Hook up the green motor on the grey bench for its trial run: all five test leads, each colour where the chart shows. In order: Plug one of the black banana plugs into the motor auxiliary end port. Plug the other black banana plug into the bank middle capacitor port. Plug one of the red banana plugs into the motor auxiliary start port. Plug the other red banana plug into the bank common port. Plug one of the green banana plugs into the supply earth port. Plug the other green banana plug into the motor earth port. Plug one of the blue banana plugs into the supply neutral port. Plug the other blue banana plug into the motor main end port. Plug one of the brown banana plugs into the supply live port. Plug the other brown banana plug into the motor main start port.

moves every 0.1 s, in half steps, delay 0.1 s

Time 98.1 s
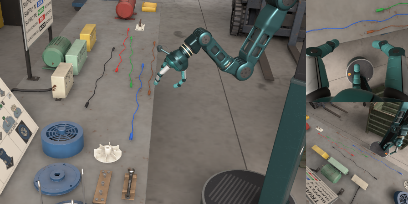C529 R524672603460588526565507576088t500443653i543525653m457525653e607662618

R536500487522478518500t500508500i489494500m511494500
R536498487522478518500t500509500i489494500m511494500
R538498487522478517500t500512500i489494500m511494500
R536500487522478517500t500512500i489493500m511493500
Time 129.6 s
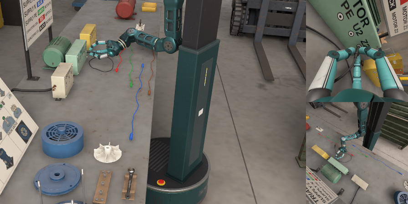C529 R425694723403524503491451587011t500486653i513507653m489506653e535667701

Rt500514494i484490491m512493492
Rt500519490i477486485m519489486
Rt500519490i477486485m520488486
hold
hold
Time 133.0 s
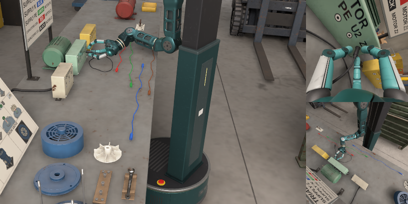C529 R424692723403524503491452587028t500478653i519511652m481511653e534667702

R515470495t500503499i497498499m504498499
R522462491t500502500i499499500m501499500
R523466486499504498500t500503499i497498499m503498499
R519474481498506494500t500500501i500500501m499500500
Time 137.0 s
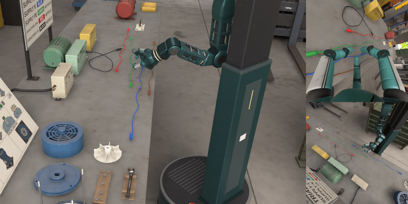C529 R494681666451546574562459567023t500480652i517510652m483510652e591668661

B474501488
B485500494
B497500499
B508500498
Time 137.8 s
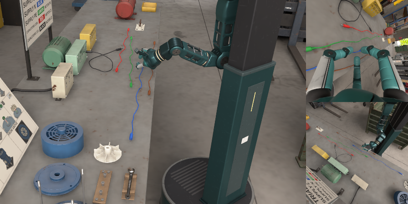C529 R493681674454546576565459564023t500480652i517510652m483510652e589668665

B555499483
B560499481
B563499482
B566499482
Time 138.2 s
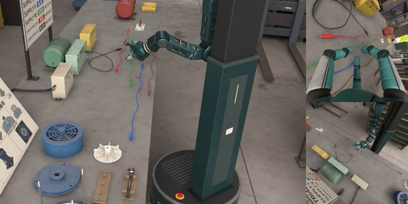C529 R479681701459546578568459560023t500480652i517510652m483510652e574668686

B567499481
B565499481
R500500500 B561499482
B556499484
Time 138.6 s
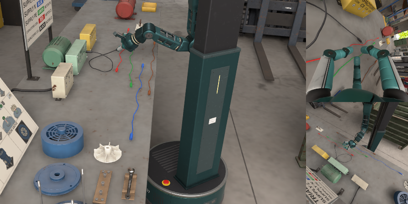C529 R467682728463546580571459557023t500480652i517510652m483510652e563668705

B550499486
B542499489
B532500492
B521500495
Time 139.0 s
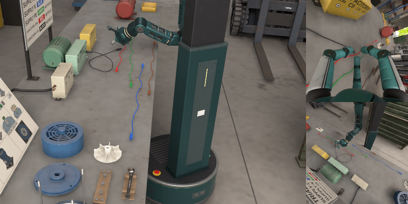C529 R458682750466547582573459554023t500480652i517510652m483510652e553668724

B511500497
hold
hold
hold
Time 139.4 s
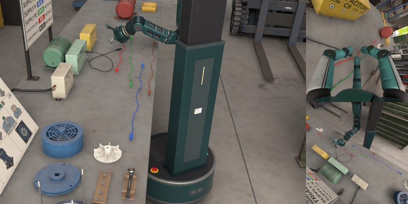C529 R456681754467546582574459553023t500480652i517510652m483510652e550668729

hold
hold
R497510494499504499500
R496520484497510497500
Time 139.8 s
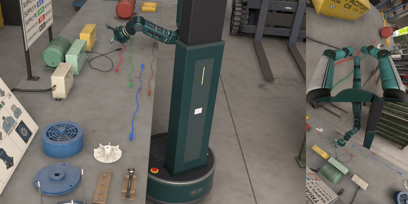C529 R456682753468547582574458553023t500480652i517510652m483510652e549668729

R495524480494518497500
R492528480494522497500
R492530480493524496500
R492528480493522496500
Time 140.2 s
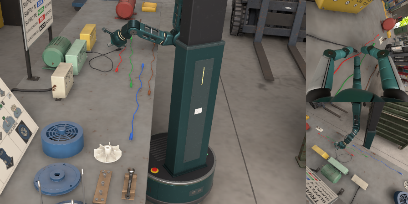C529 R455688749480550584580458544023t500480652i517510652m483510652e543668728

R494524481494516497500
R496522484497510497500
hold
R501504499
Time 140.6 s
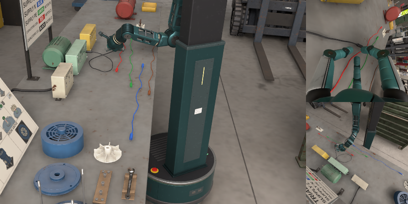C529 R454693746490553584583457536023t500480652i517510652m483510652e536667725

hold
R500500500
R500498500
R500484500
R503470503500502500500
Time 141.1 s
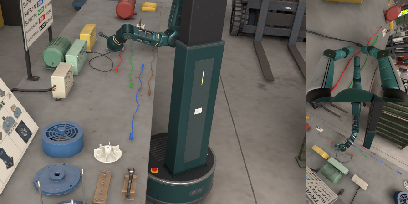C529 R455693746490553584583457536023t500480652i517510652m483510652e536667725

R511462515500508500500
R517460527500512500500
R527466541500520500500
R534476551500526500500
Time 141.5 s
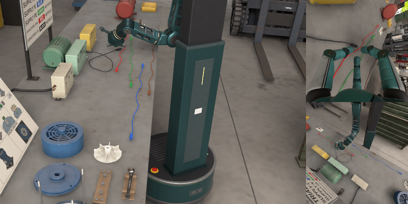C529 R457685749494553584585458532023t500480652i517510652m483510652e535667725

R535486552500528500500
R534494548501524499500
R528496542503520500500
R523498533501516501500
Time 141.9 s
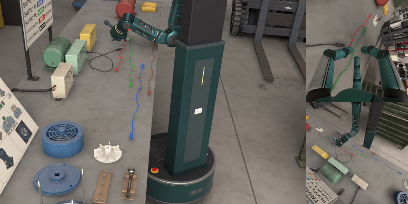C529 R466682761512553584589458514023t500480652i517510652m483510652e535667726

R514498517500508500500
hold
hold
hold
B496500502
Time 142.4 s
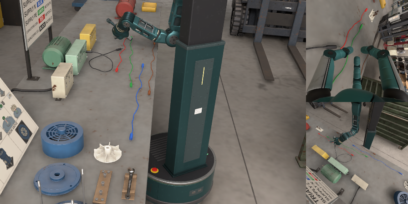C529 R468681764516553583590458509023t500480652i517510652m483510652e535667727

B486500510
B472499521
B459499532
R504496489 B449498538
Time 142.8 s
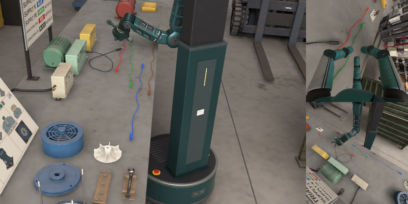C529 R470682754513554583590458513023t500480652i517510652m483510652e540667716

B443498543
B442498543
B445498541
B452498537
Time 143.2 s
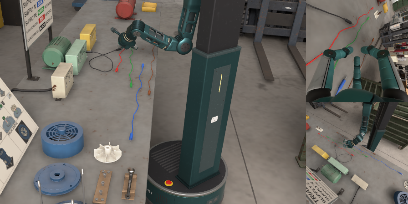C529 R477681724503553585588458523023t500480652i517510652m483510652e549667698

B462499528
B476499517
R497502506 B490500508
B503500509
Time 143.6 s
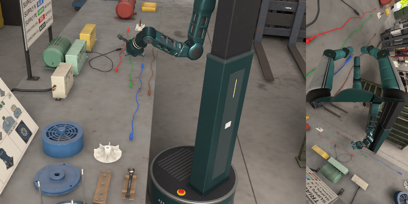C529 R486681702496553585585458531023t500480652i517510652m483510652e559667683

B514500521
B523500538
B531501553
B536502564
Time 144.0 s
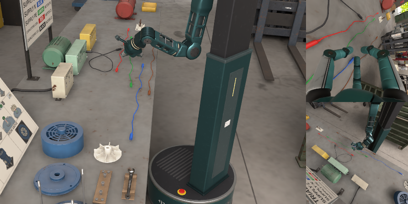C529 R478681700489553584582458538023t500480652i517510652m483510652e552667687

R497502499 B539502569
B540502568
B539502567
B535502561
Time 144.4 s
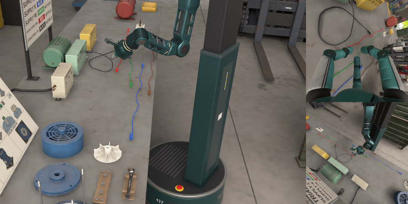C529 R464681691474553581574458552023t500480652i517510652m483510652e541667691

B529501550
B521501536
B512500521
R504498500
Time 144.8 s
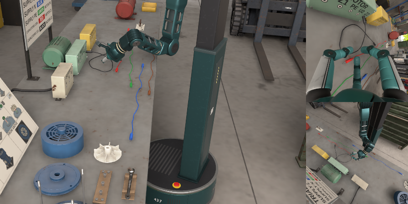C529 R452682680461553575565458563023t500480652i517510652m483510652e528667693

R504498502
hold
hold
hold
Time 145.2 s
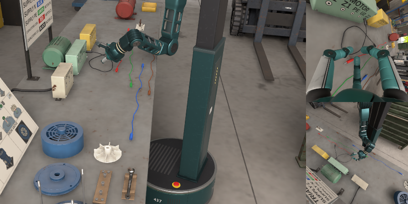C529 R452681680461553575565458564023t500480652i517510652m483510652e528667693

hold
hold
hold
R499500516500504500500
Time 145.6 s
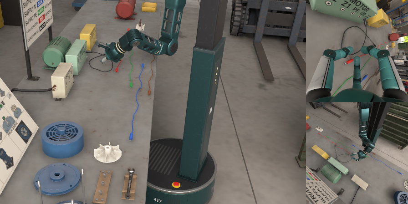C529 R452682681461553575565458564023t500480652i517510652m483510652e528667693

R496500532500510500500
R495500544498514498500
R496500552496520498500
R495500565492526499500
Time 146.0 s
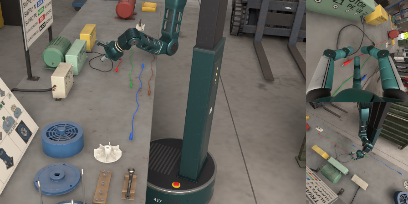C529 R452682687466554577568458560023t500480652i517510652m483510652e528667694

R496500573490528497500
R494500577488530497500
R492498577488532497500
R494500579492532499500
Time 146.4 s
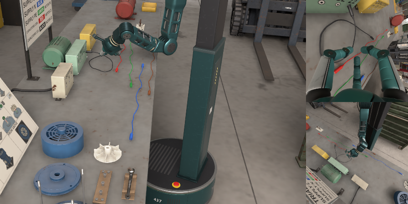C529 R451682702484560578579460547023t500480652i517510652m483510652e526667696

R494500579496530500500
R494500577500530500500
R494500577506532500500
R492502579510532499500
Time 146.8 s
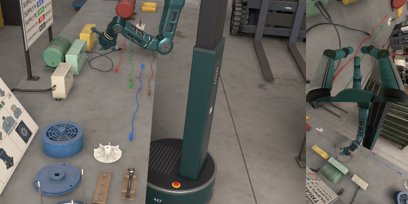C529 R450682722506564577589461525023t500480652i517510652m483510652e519666697

R492504579514530499500
R496510575514528497500
R497516568512528497500
R498522558510524497500
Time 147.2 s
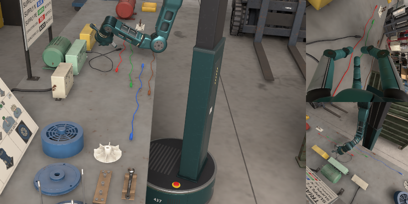C529 R450684739525556579591458501023t500480652i517510652m483510652e512665699

R499526544506520500500
R502530530502514500500
R505528518500508500500
R505516508
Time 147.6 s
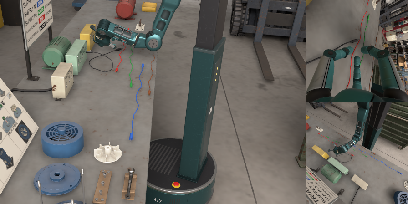C529 R450689748537553576589457486023t500480652i517510652m483510652e509664701

R502506502
hold
hold
R501502508500506500500t500498500i502501500m498501500
